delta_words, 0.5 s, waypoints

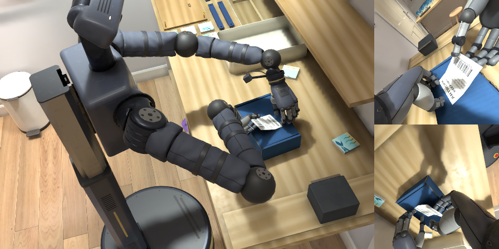R 99 1112 961, 76 33 56, -32 94 -11, 27, tips 15 26 124, 21 68 126, 4 68 126, -13 68 122, -27 69 109. L 195 1161 1012, 0 100 0, -38 0 93, 34, tips 15 -22 124, 20 -70 126, 4 -72 126, -13 -71 122, -27 -74 109. Base. Camera 2030, -10 75 66, 99 13 0

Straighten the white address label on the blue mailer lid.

R right 22 up 15 near 89 ccw 12 close 2t500500500i500499500m500497498r500500500l500500500 L down 5 away 1 tipaway 0 open 1t500500500i501498500m500501500l500500500
